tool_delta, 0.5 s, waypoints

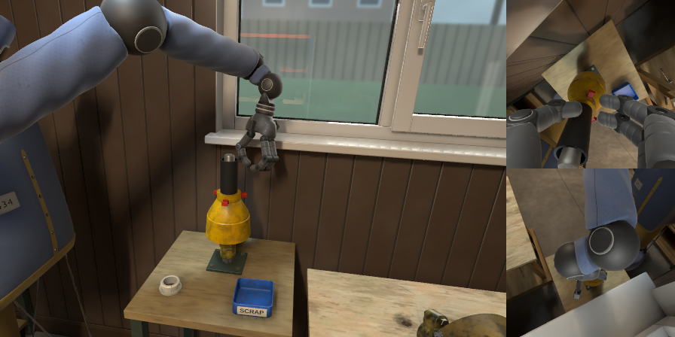R 7 303 941, -18 98 -8, 69 7 -72, 24, tips 0 -24 158, 15 22 160, -15 22 160. Base. Camera 1340, 1 31 95, 100 -4 0

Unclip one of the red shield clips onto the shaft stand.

R499501531501498500499t500500499i500500500m500500500 B500500500
